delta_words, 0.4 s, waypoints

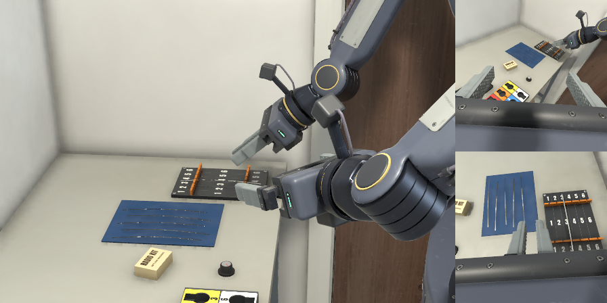R 10 593 1242, -74 66 10, 13 0 99, 14. L 64 422 820, -41 34 85, 89 -8 46, 110. Camera 707, -1 43 90, 100 2 0

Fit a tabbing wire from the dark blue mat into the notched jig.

done
